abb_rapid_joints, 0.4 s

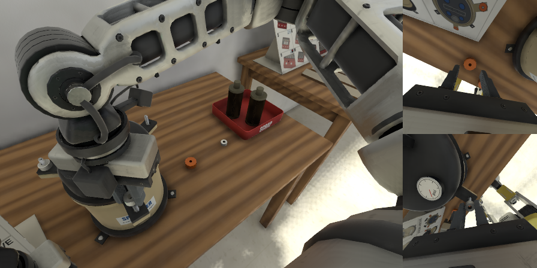R joints 109 18 -98 120 -75 79 -46, 300 -13 217, -1 0 -100, -59 -81 0, 21. L joints 99 43 -127 138 70 -65 122, 264 154 70, 0 0 -100, 41 -91 0, 48. Torso joints 371. Base. Camera 111 -39 507, 62 -34 -70, -48 -88 0
T_ROB_R: MoveAbsJ [108.6,18.4,-98.4,119.7,-75.3,79.3,-45.6], vmax, fine, tool0;
T_ROB_R: g_MoveTo 20.8;
T_ROB_L: MoveAbsJ [98.6,42.7,-126.8,137.8,70.4,-65.0,121.8], vmax, fine, tool0;
T_ROB_L: g_MoveTo 47.7;
Set_torso [371.0];
Set_base [0.0,0.0,0.0];

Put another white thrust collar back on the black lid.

T_ROB_R: MoveAbsJ [107.2,18.1,-99.8,120.0,-77.4,78.1,-45.0], vmax, fine, tool0;
T_ROB_R: g_MoveTo 0.4;
T_ROB_L: MoveAbsJ [93.6,42.3,-126.8,135.3,66.1,-64.6,122.1], vmax, fine, tool0;
Set_torso [372.6];
Set_base [0.1,0.0,0.0];
